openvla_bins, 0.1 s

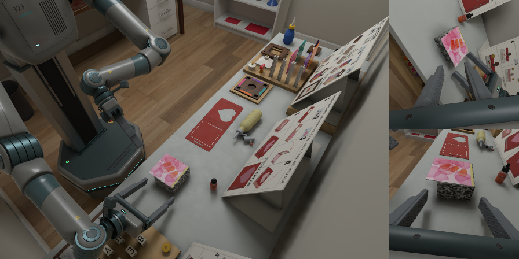R -126 208 791, 52 -28 81, 82 43 -37, 108. L -194 50 818, 59 81 8, 25 -8 -96, 44. Base. Camera 778, -2 -63 -78

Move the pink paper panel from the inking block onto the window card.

128 128 128 128 128 128 216 132 136 134 122 117 121 90 128 128 128
